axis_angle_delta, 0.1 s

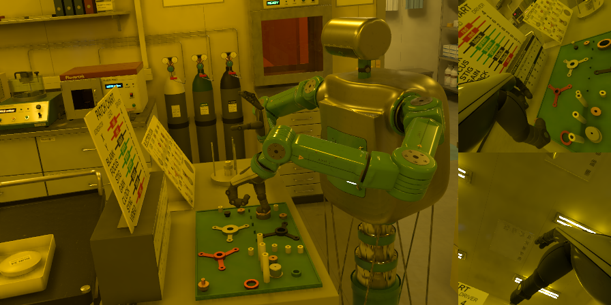R 377 -251 347, 93 0 36, -36 0 93, 96, tips 15 -12 123, 21 106 124, 4 106 125. L 556 177 199, 1 -1 -100, -53 85 -1, 30, tips 16 -16 107, 16 -78 107, 6 -44 74. Base. Camera 981 1134 702, -35 -88 -31, -91 40 -8

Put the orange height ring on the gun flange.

right position: 0.0 0.0 0.0; thumb: 0.0 0.0 0.0; index: 0.0 0.0 0.0; middle: 0.0 0.0 0.0
left position: 0.6 1.0 -4.3; rotation: 0.06 0.02 1.00 3.5; gripper: 3.0; thumb: 0.0 0.0 0.0; index: 0.0 0.0 0.0; middle: 0.0 0.0 0.0
base: 0.0 0.0 0.0
